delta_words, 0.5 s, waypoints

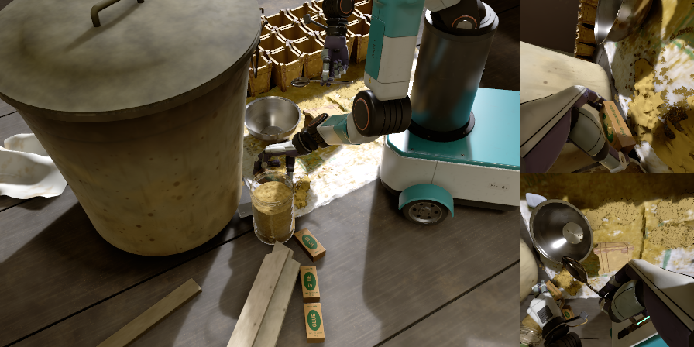R 148 978 1297, -23 30 -92, 16 95 27, 0, tips 15 41 121, 24 54 121, 6 55 122, -8 29 64, -17 31 56. L -20 1133 1057, -36 82 -45, 78 1 -62, 89, tips 16 5 122, 23 -102 120, 6 -96 123, -8 -29 64, -17 -31 56. Camera 1204, -3 72 69, 100 4 0

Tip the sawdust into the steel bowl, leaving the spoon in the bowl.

R right 0 tipaway 0t502511495i498493498m500496498r500500499l500500501 L right 1 up 1 near 1 ccw 1 close 15t500491501i500503501m500504501r500500499l500500501
